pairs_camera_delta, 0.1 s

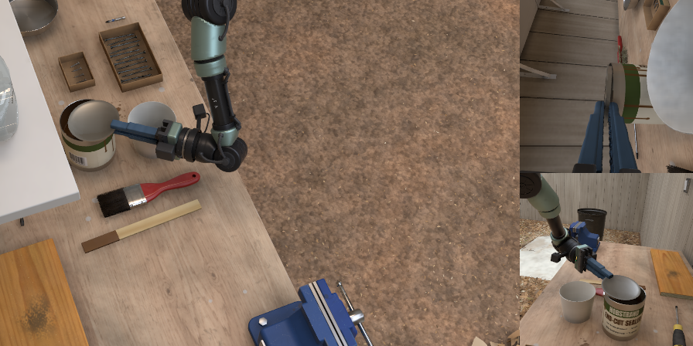R -292 -94 1676, -96 -23 16, 1 55 84, 6. Camera 2405, 9 -52 -85

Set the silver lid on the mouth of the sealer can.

position x=+0 y=+1 z=+1 rotation rx=+0.0 ry=+0.2 rz=+0.0 grip=+18
